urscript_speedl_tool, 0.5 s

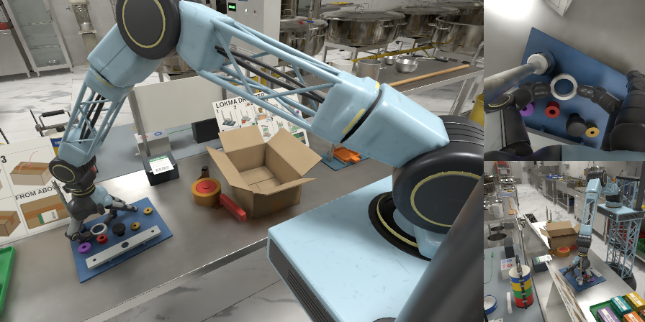R -482 655 593, -12 99 8, 52 -1 86, 44, tips 0 -36 159, 30 115 165, 0 31 160, -30 120 161. Camera 1470, -1 56 83, 100 3 0

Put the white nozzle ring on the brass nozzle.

speedl(in_tool([0.001, -0.001, -0.045, 0.01, -0.01, 0.00]), a=5)
rq_move(210)
set_thumb([0.000, 0.005, -0.001])
set_index([0.000, -0.023, 0.014])
set_middle([0.000, -0.005, 0.000])
set_ring([0.000, -0.008, 0.005])
